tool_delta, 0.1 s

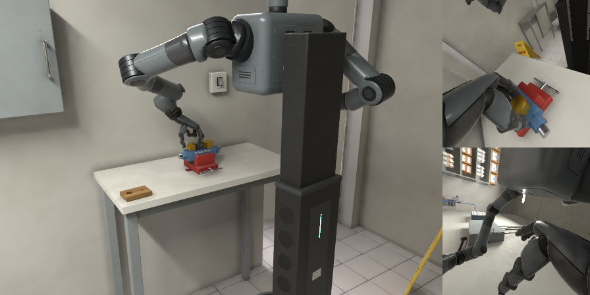R 146 191 1524, -94 12 32, -32 -67 -67, 96, tips 17 -13 122, 29 106 123, 6 107 125, -18 107 121. L -139 452 1539, 0 100 -1, -96 -1 -27, 44, tips 17 -16 124, 26 -77 125, 6 -77 125, -13 -40 66. Base. Camera 1420, 0 29 96, 100 1 0

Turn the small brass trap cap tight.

R500500500500500500500t500500500 L502500500501499455501t500500500i500500500m500501500r500500500 B500500500
